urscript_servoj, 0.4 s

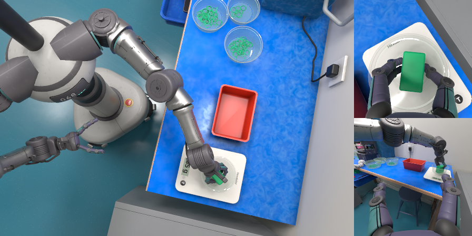R joints 130 29 21 143 -69 55 64, 260 -6 158, 33 94 -7, 94 -32 11, 83, tips 0 -50 96, 8 49 97, -8 49 97. L joints 96 18 54 34 104 48 -61, 564 243 62, 53 14 -84, 18 -98 -5, 28, tips 0 20 96, 8 -19 96, -8 -19 97. Torso joints 213. Camera 444 152 1056, -11 8 -99, 53 85 1
servoj([2.2738, 0.5147, 0.3612, 2.5019, -1.2123, 0.9618, 1.1114]) # right
rq_move(0) # right
set_thumb([0.000, -0.050, 0.096]) # right
set_index([0.008, 0.049, 0.097]) # right
set_middle([-0.008, 0.049, 0.097]) # right
servoj([1.6784, 0.3099, 0.9359, 0.5983, 1.8120, 0.8306, -1.0601]) # left
rq_move(170) # left
set_thumb([0.000, 0.020, 0.096]) # left
set_index([0.008, -0.019, 0.096]) # left
set_middle([-0.008, -0.019, 0.097]) # left
set_torso([0.213])

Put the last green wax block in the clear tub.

servoj([1.6768, 0.3061, 0.9395, 0.5881, 1.8152, 0.8346, -1.0680]) # left
rq_move(163) # left
set_thumb([0.000, 0.021, 0.096]) # left
set_index([0.008, -0.020, 0.097]) # left
set_middle([-0.008, -0.020, 0.097]) # left
